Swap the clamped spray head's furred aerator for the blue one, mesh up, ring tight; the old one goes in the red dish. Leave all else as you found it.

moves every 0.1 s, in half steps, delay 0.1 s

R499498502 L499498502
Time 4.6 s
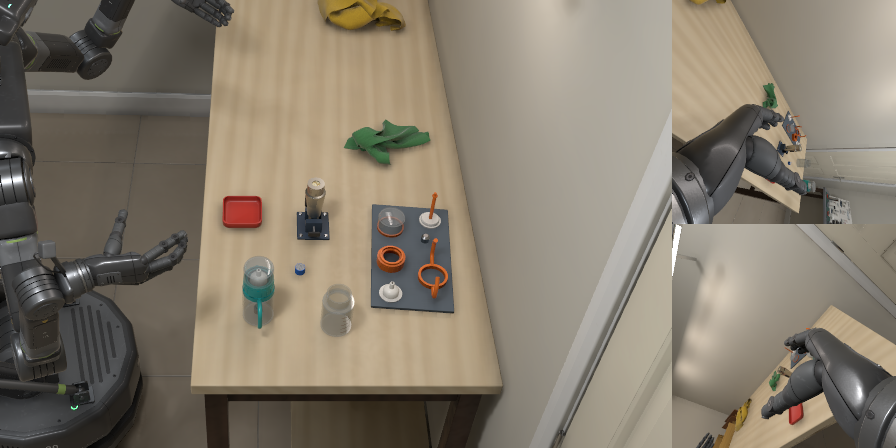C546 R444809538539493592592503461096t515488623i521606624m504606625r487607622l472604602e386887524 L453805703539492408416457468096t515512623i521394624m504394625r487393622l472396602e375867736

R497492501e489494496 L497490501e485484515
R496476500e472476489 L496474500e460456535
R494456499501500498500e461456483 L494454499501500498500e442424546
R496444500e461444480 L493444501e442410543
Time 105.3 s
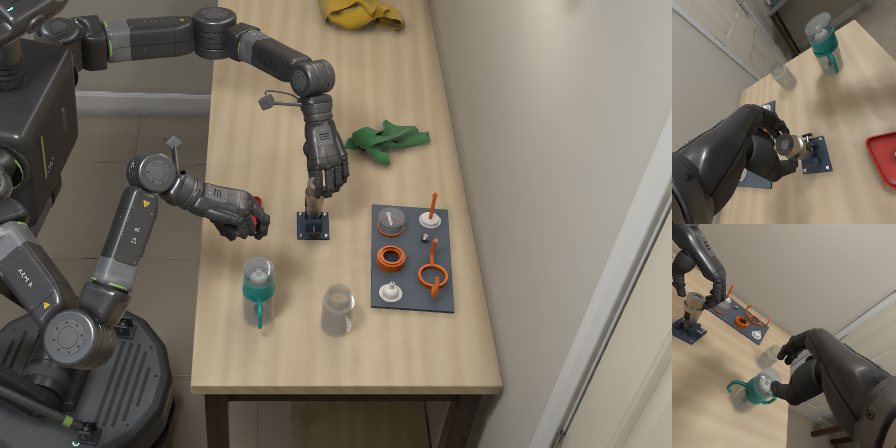C546 R484823550530595500595470500035t515522624i524572626m506572625r490540566l478539560e419827489 L518845607500600501460499592038t516480624i522426626m504428625r487432622l472431609e459809686

L499498497500398500500m500499500r500493500l500493500
L498496499500396500500i499500500
L498498499500390500500i499499500
L498498499498382499500t499500500
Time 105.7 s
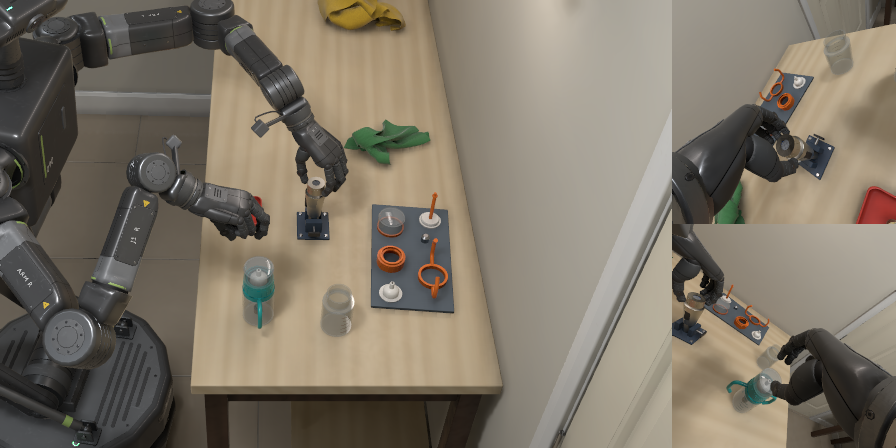C546 R484823550530595500595470500035t515522624i524572626m506572625r490540566l478539560e419827489 L518845607500600501407499538039t516480624i521427626m504427625r487425622l472424609e459803685

L500498500499376497500e522484411
L500496500501376498500t499498500i500503500m500502500r500503500l500502500
L497498501502374501500t500495500i500506500m500505500r500506500l500505500
L496496500502380501500m500505500e504486381
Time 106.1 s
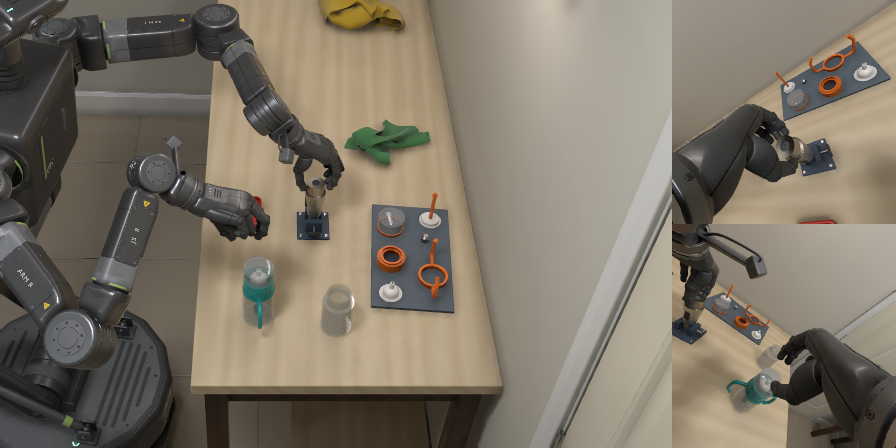C546 R484823550530595500595470500035t515522624i524572626m506572625r490540566l478539560e419827489 L518845607500600500409500458037t515480624i521428626m504428625r487427622l472424609e463801666

L495498502502414501500t500501500i500506500m500505500r500506500l501505500e499474408
L496496503500452500500i500501500m500505500r500506500l501505500
L498498503500488500500t501499500i500502500m500501500r500506500l500506500e498482483
L496500503500510500500t501490499i500506499m500501499l500505500
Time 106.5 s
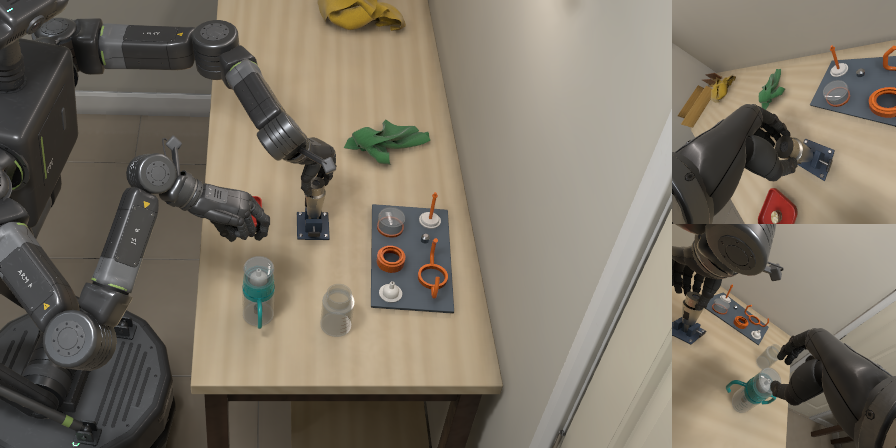C546 R484823550530595500595470500035t515522624i524572626m506572625r490540566l478539560e419827489 L518845606500600500442500419032t514480624i521432626m504433626r487435622l473431609e463797655

L497498501500550500500t502481496i500510497m500503498
L499498502499590502500t502477494i499513496m500506498e498488586
L498498503499616502500
L498496503499622502500t501478494i499515496m501507498r500502500l500502500
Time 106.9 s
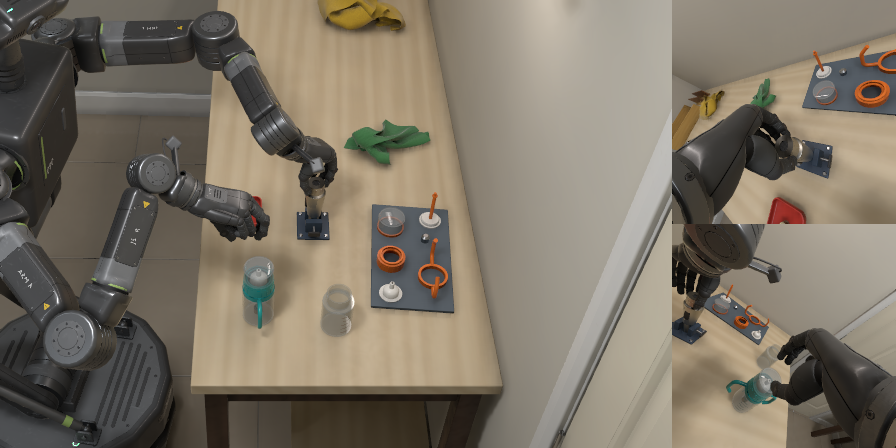C546 R484823550530595500595470500035t515522624i524572626m506572625r490540566l478539560e419827489 L518845606500600500414500448028t515476624i521432626m504433625r487437622l473435609e462795668

L498498503500624500500
L498498503500622500500
L498498503498616499500
L498498503497606501500
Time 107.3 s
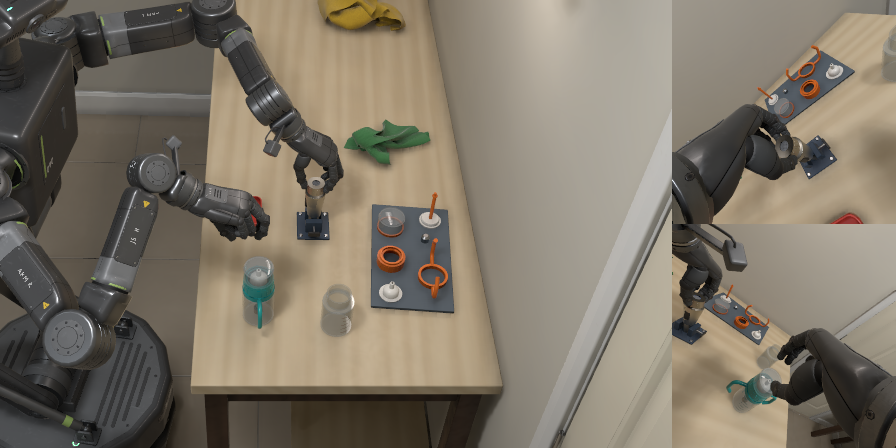C546 R484823550530595500595470500035t515522624i524572626m506572625r490540566l478539560e419827489 L518845606500600501402500518028t516475624i521432626m504433625r487439622l473437609e460798683

L498498503499600502500
L498498503499598502500
L500498504499596502500
L500498504499596502500
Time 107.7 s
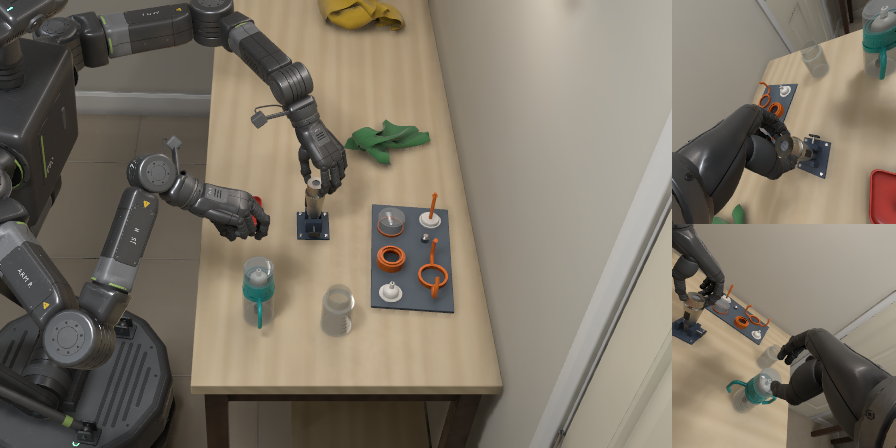C546 R484823550530595500595470500035t515522624i524572626m506572625r490540566l478539560e419827489 L518845606500600501437499577028t516475624i521432626m504433625r487439622l473437609e458804689

L501496503500600500500
L498498503497588501500t499488497i500509498m500504499e519524428
L498498503497558501500t500499500i500501500m500501500
Lt500501500i500499500m500499500r500499500l500499500
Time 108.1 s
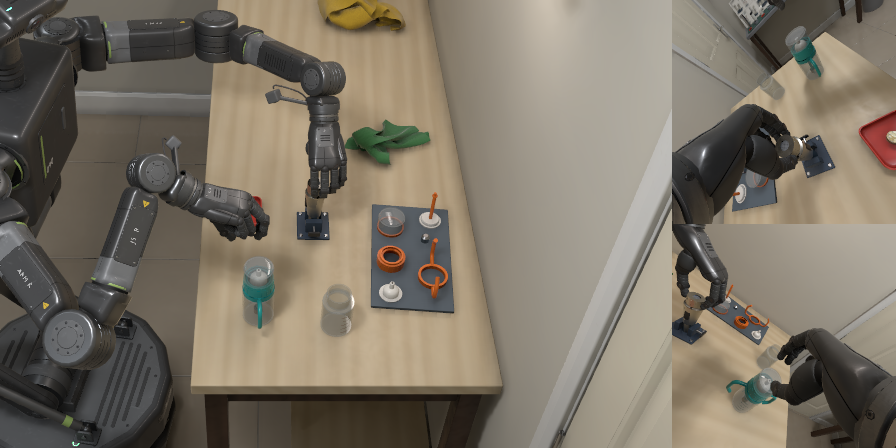C546 R484823550530595500595470500035t515522624i524572626m506572625r490540566l478539560e419827489 L518845606500600500500500600028t516475624i521431626m504433626r487439622l473437609e461810677

L498498503502502501500t500501500i500499500m500498500r500498500l500498500
L498498503502474501500t499502500i500499500m500498500r500497500l500497500
L498498503500440500500t499503500i500498500m500498500r500497500l500497500
L498498503500412500500t499504500i499495499m500495500r500491500l500491500
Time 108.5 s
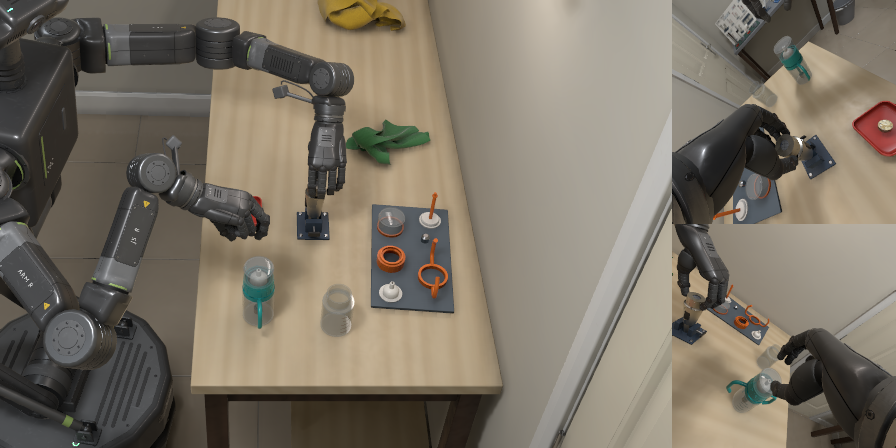C546 R484823550530595500595470500035t515522624i524572626m506572625r490540566l478539560e419827489 L518845606500600501495499600033t516478624i521428626m504430626r487437622l472435609e460810680

L497498501498402499500r500489500l500489500
L497496498498402499500t499501500i500498499
L497498498498402499500i500501500
L498498499500400500500
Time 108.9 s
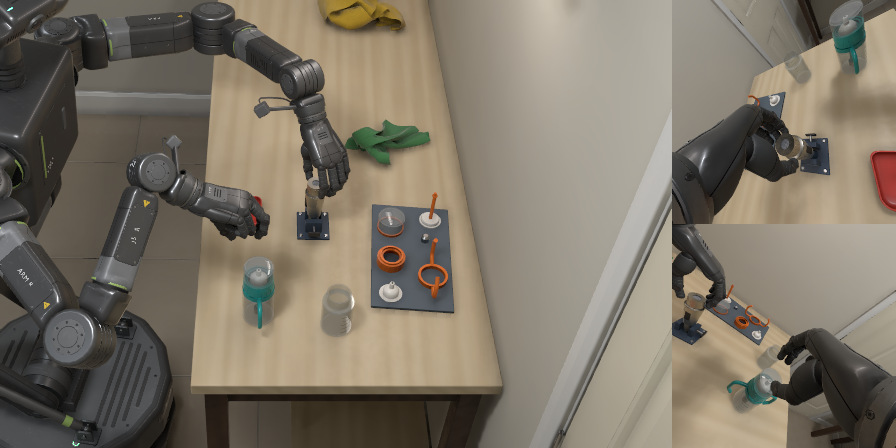C546 R484823550530595500595470500035t515522624i524572626m506572625r490540566l478539560e419827489 L518845607500600501436500577041t515481624i521424625m504426626r487426622l472424609e458806689

L498498499500394500500
L498496499500388500500
L498496499500382500500
L500496500500378500500e521482404
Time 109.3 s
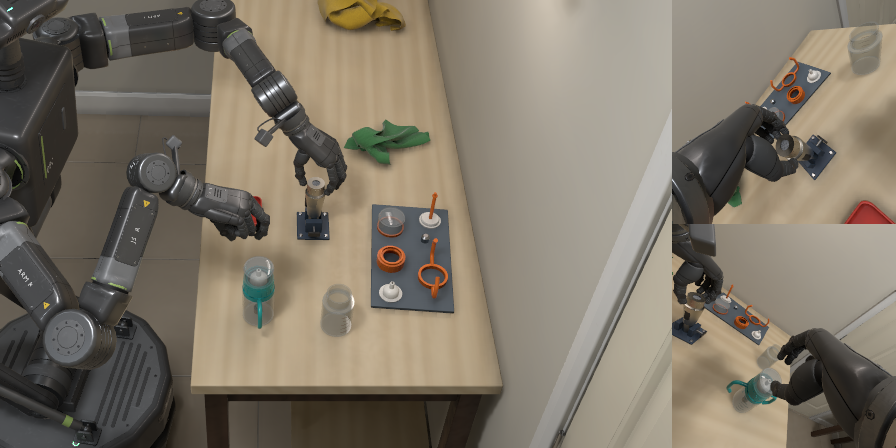C546 R484823550530595500595470500035t515522624i524572626m506572625r490540566l478539560e419827489 L518845607500600500401499515040t515481624i521426625m504426626r487426622l472423609e460803680

L500498500501376498500t500496500i500504500m500504500r501504500l500503500
L497498501501376498500t500494500i500505500m500506500r501506500l500504500e512492383
L495500502502384501500t500499500i500505500m500506500l500504500e505484384
L496498503502420501500i500505500m500506500r500506500l500505500e499476415
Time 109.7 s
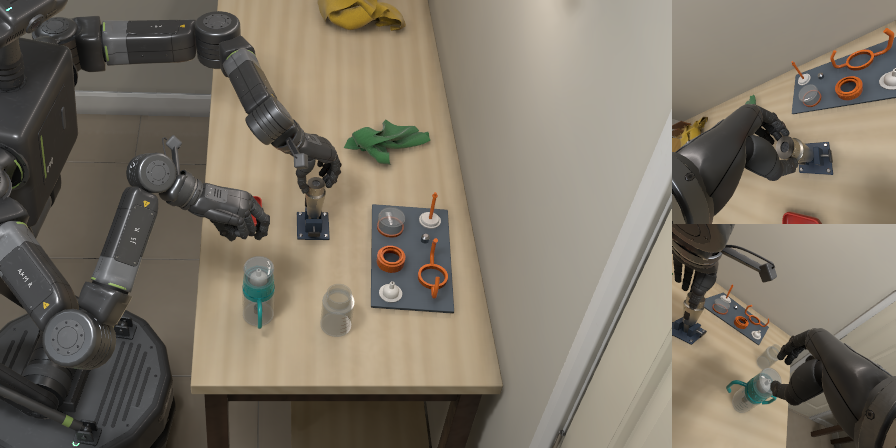C546 R484823550530595500595470500035t515522624i524572626m506572625r490540566l478539560e419827489 L518845606501600500422500437033t514478625i521430625m504430626r488430622l472427609e463800659

L499496502502458501500i500506500m500506500r500505500l500505500
Lt500498499i500501499m500501499r500506500l500506500
Lt501488498i500504498m500502498l500506500
Lt502479495i500508497m500504497l500504500
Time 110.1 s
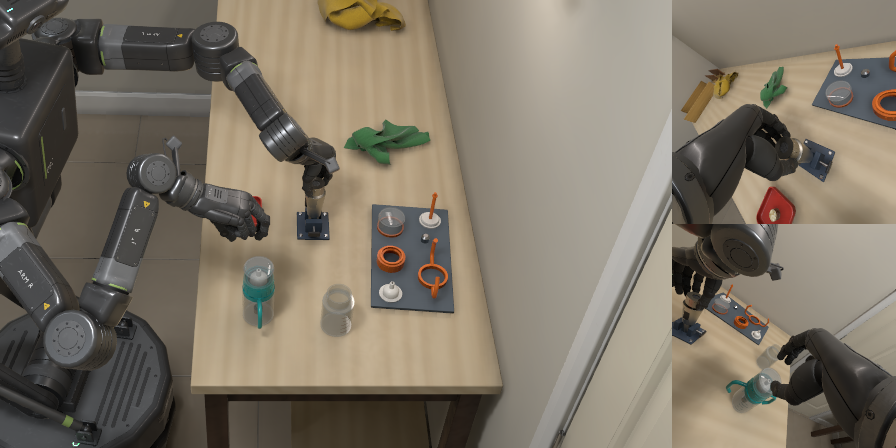C546 R484823550530595500595470500035t515522624i524572626m506572625r490540566l478539560e419827489 L518845606500600501443501418031t515479624i521432625m504433626r488437622l472433609e463798654

Lt502476494i500512497m500507498
Lt502478494
L498496503500502500500i499513497m501508498
L498496503500508500500
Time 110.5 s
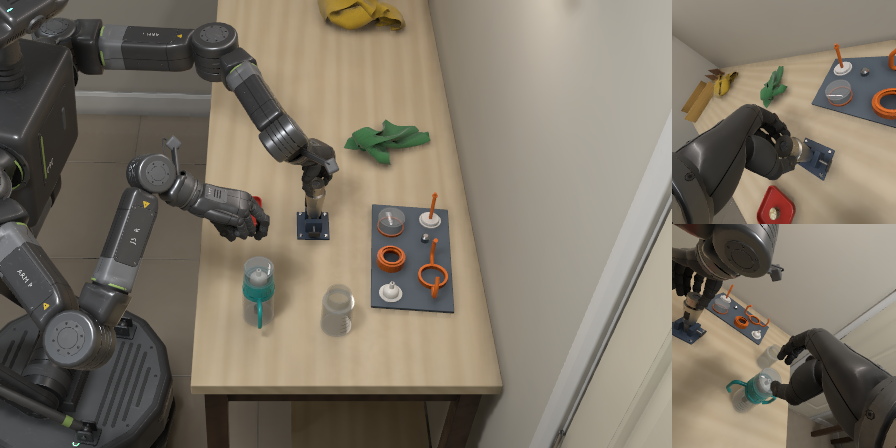C546 R484823550530595500595470500035t515522624i524572626m506572625r490540566l478539560e419827489 L518845606500600501442501418028t515475624i522432625m504433626r488438622l472436609e463798653

L498498503498538499500e502490538
L498498503498580499500
L498498503499610502500
L498498503499622502500e489504615
